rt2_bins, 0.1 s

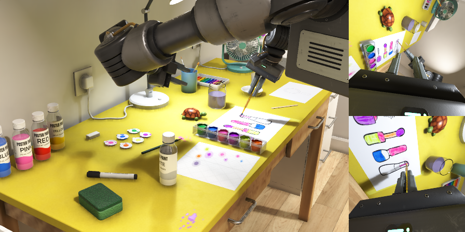R 562 -190 100, 32 14 -94, 86 38 35, 5. L 625 54 178, 5 -88 -47, 27 -44 86, 33. Camera -398 806 591, 75 -53 -40, -57 -82 1

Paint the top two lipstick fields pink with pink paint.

0 128 128 128 128 128 128 254 128 128 128 128 128 128 179
